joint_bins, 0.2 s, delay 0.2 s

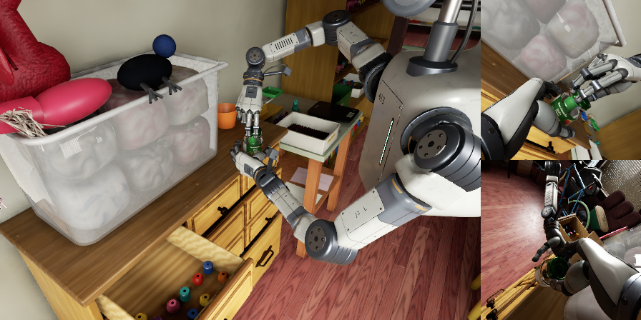R joints -39 107 20 96 142 -62 -90, 370 -303 282, 1 0 -100, 10 100 1, 46, tips 14 16 124, 25 77 125, 4 77 125, -10 43 56, -22 42 50. L joints 30 -3 -76 68 62 11 57, 371 -290 229, -16 -99 -2, -99 16 0, 82, tips 15 1 125, 21 -95 126, 4 -95 125, -12 -96 122, -28 -96 106. Torso joints 633. Camera 345 601 771, 6 -83 -56, -100 -7 0

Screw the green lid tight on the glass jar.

128 128 128 127 129 127 127 83 127 128 127 128 128 128 129 128 127 128 128 128 128 128 128 140 128 110 127 157 140 117 196 128 122 129 128 132 129 128 130 128 128 131 128 128 130 130 128
